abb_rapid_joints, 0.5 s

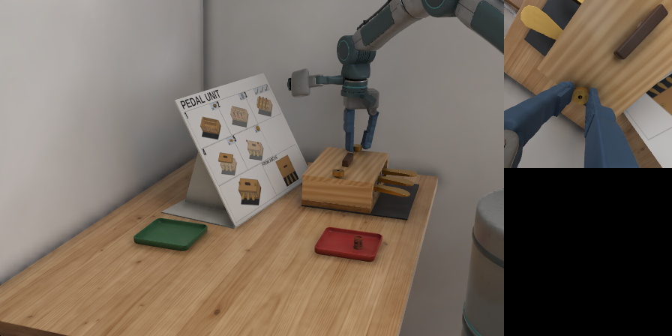R joints -47 60 61 -1 60 19, 522 516 94, -1 -2 -100, -47 88 -2, 24. Torso joints 253. Base. Camera -1160 123 561, 89 35 -30, 38 -93 2
MoveAbsJ [-46.6,60.4,60.6,-0.8,59.9,18.9], vmax, fine, tool0;
g_MoveTo 24.4;
Set_torso [252.8];
Set_base [0.0,0.0,0.0];

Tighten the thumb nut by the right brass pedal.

MoveAbsJ [-46.6,60.5,60.5,-0.9,59.2,33.2], vmax, fine, tool0;
g_MoveTo 39.6;
Set_base [-0.1,0.0,0.0];
